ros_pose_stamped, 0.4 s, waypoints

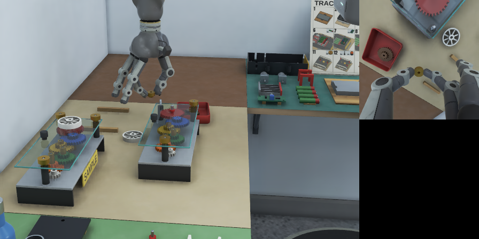R 667 -8 102, 1 0 -100, 80 61 0, 20, tips 0 -23 176, 30 98 175, 0 20 178, -30 98 175. Base. Camera 400 1452 603, 11 -92 -37, -99 -13 1
pose: {position: {x: 0.6667, y: -0.0079, z: 0.1018}, orientation: {x: 0.444, y: 0.896, z: 0.000, w: 0.004}}
gripper: {position: 0.0203}
thumb: {thumb_x: 0.0000, thumb_y: -0.0235, thumb_z: 0.1756}
index: {index_x: 0.0303, index_y: 0.0982, index_z: 0.1754}
middle: {middle_x: 0.0000, middle_y: 0.0201, middle_z: 0.1778}
ring: {ring_x: -0.0303, ring_y: 0.0985, ring_z: 0.1750}
base: {forward: 0.0000, left: 0.0000, turn_left: 0.000}

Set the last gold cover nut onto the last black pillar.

pose: {position: {x: 0.6362, y: 0.0551, z: 0.1342}, orientation: {x: 0.018, y: 1.000, z: -0.001, w: -0.002}}
gripper: {position: 0.0053}
thumb: {thumb_x: 0.0000, thumb_y: -0.0168, thumb_z: 0.1737}
index: {index_x: 0.0303, index_y: 0.0981, index_z: 0.1755}
middle: {middle_x: 0.0000, middle_y: 0.0084, middle_z: 0.1738}
ring: {ring_x: -0.0303, ring_y: 0.0944, ring_z: 0.1767}
